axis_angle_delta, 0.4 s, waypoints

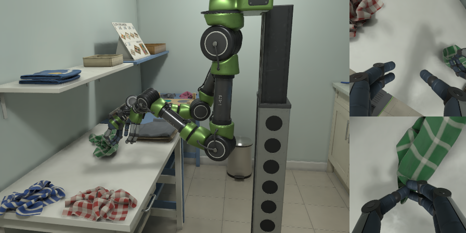R 662 -61 892, 35 0 -94, -50 -85 -18, 0, tips 0 -5 142, 12 6 144, -12 6 144. L 503 93 987, 38 -1 -93, 57 -79 24, 46, tips 0 32 146, 12 -31 147, -12 -31 147. Base. Camera 1 1315 1451, 22 -94 -28, -98 -22 -3

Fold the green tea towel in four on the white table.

right position: 0.0 -0.1 0.0; rotation: 0.14 0.99 0.05 0.6; thumb: 0.0 1.7 -1.0; index: 0.0 -1.4 -0.7; middle: 0.0 -1.4 -0.7
left position: 0.1 0.0 0.0; rotation: 0.81 -0.58 -0.09 0.3; gripper: 4.6; thumb: 0.0 0.0 0.0; index: 0.0 0.0 0.0; middle: 0.0 0.0 0.0
base: -1.8 2.5 0.1
